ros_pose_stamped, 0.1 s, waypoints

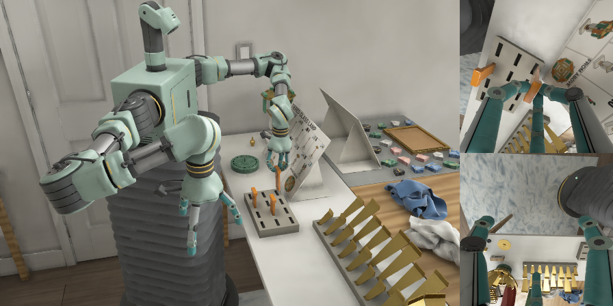R 336 -452 372, 0 0 -100, 0 100 0, 142, tips 0 -82 147, 71 41 147, -71 41 147. L 401 203 153, 0 0 -100, 4 100 0, 11, tips 0 12 144, 17 -10 146, -8 -1 143. Base. Camera 612 -1128 969, -26 83 -49, 96 28 -3
right_pose: {position: {x: 0.3360, y: -0.4518, z: 0.3720}, orientation: {x: 0.001, y: 1.000, z: 0.001, w: 0.001}}
right_gripper: {position: 0.1421}
right_thumb: {thumb_x: 0.0000, thumb_y: -0.0818, thumb_z: 0.1467}
right_index: {index_x: 0.0708, index_y: 0.0408, index_z: 0.1467}
right_middle: {middle_x: -0.0707, middle_y: 0.0408, middle_z: 0.1467}
left_pose: {position: {x: 0.4014, y: 0.2025, z: 0.1527}, orientation: {x: 0.018, y: 1.000, z: 0.000, w: 0.001}}
left_gripper: {position: 0.0107}
left_thumb: {thumb_x: 0.0000, thumb_y: 0.0118, thumb_z: 0.1444}
left_index: {index_x: 0.0168, index_y: -0.0103, index_z: 0.1463}
left_middle: {middle_x: -0.0084, middle_y: -0.0013, middle_z: 0.1434}
base: {forward: 0.0000, left: 0.0000, turn_left: 0.000}

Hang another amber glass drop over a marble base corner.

right_pose: {position: {x: 0.3364, y: -0.4524, z: 0.3716}, orientation: {x: 0.001, y: 1.000, z: 0.000, w: -0.001}}
right_index: {index_x: 0.0707, index_y: 0.0408, index_z: 0.1468}
left_pose: {position: {x: 0.3976, y: 0.2124, z: 0.1921}, orientation: {x: 0.017, y: 1.000, z: 0.000, w: 0.002}}
left_gripper: {position: 0.0000}
left_thumb: {thumb_x: 0.0000, thumb_y: 0.0063, thumb_z: 0.1417}
left_index: {index_x: 0.0021, index_y: -0.0011, index_z: 0.1382}
left_middle: {middle_x: -0.0006, middle_y: -0.0015, middle_z: 0.1403}
base: {forward: 0.0002, left: -0.0004, turn_left: 0.000}
